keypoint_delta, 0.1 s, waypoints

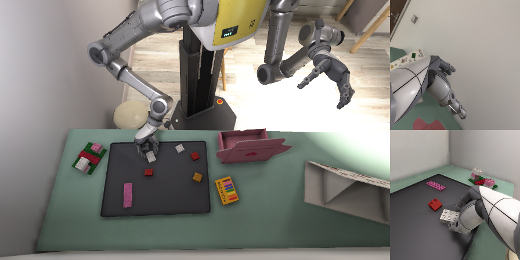R -160 919 340, 19 86 -48, -93 0 -37, 15, tips 15 28 134, 17 71 136, 7 47 80, -11 43 71. L 399 502 387, -54 20 -82, -82 10 56, 104, tips 9 10 133, 25 -112 135, 6 -113 135, -11 -113 131. Base. Camera 943, 4 89 45, 100 -5 0

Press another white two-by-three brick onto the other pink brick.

R500497500487499494513499505t504534487i505468486m500500497r500500497 L500500500500500500500500500 B500499500
